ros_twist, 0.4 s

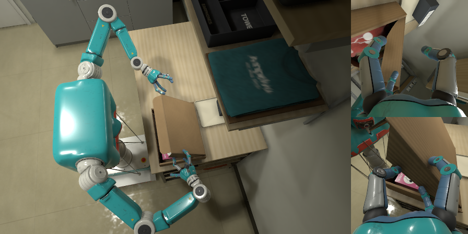R 436 -244 156, -32 87 -38, 76 -1 -65, 57, tips 0 -31 123, 56 0 123, 0 39 123, -98 0 106. L 451 170 204, 70 -61 -37, 65 76 -2, 74, tips 0 40 123, 64 0 123, 0 -48 124, -98 0 106. Base. Camera 376 -457 1226, 7 39 -92, 98 -18 0

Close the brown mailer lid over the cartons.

right_twist: {linear: {x: -0.018, y: -0.001, z: -0.037}, angular: {x: 0.00, y: -0.22, z: -0.01}}
right_gripper: {position: 0.057}
right_thumb: {thumb_x: 0.000, thumb_y: 0.000, thumb_z: 0.000}
right_index: {index_x: -0.018, index_y: 0.000, index_z: 0.003}
right_middle: {middle_x: 0.000, middle_y: 0.000, middle_z: 0.000}
right_ring: {ring_x: 0.000, ring_y: 0.000, ring_z: 0.000}
left_twist: {linear: {x: -0.001, y: -0.011, z: 0.054}, angular: {x: 0.25, y: 0.37, z: 0.24}}
left_gripper: {position: 0.074}
left_thumb: {thumb_x: 0.000, thumb_y: 0.000, thumb_z: 0.000}
left_index: {index_x: 0.000, index_y: 0.000, index_z: 0.000}
left_middle: {middle_x: 0.000, middle_y: 0.000, middle_z: 0.000}
left_ring: {ring_x: 0.000, ring_y: 0.000, ring_z: 0.000}
cmd_vel: {linear: {x: 0.000, y: 0.000}, angular: {z: 0.000}}
